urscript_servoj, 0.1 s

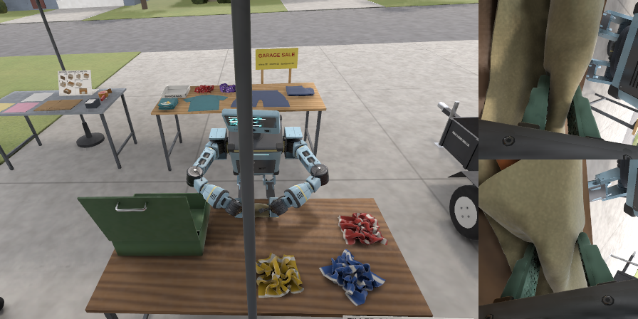R joints 120 23 -103 81 -43 91 -33, 430 -70 33, -71 24 -66, -68 -1 73, 40. L joints 120 25 -104 83 -44 90 -32, 424 80 30, -71 -23 -67, -69 0 73, 19. Torso joints 332. Base. Camera 1729 17 1265, -83 -6 -56, -5 100 -5
servoj([2.0943, 0.4012, -1.7988, 1.4054, -0.7521, 1.5852, -0.5690]) # right
rq_move(161) # right
servoj([2.1013, 0.4369, -1.8135, 1.4556, -0.7608, 1.5657, -0.5600]) # left
rq_move(210) # left
set_torso([0.332])
set_base([0.000, 0.000, 0.0000])

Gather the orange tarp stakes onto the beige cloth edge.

servoj([2.0709, 0.3794, -1.8005, 1.3489, -0.7281, 1.6267, -0.5826]) # right
rq_move(184) # right
servoj([2.0821, 0.4185, -1.8090, 1.4010, -0.7285, 1.6120, -0.5766]) # left
rq_move(232) # left
set_base([0.000, 0.000, 0.0001])
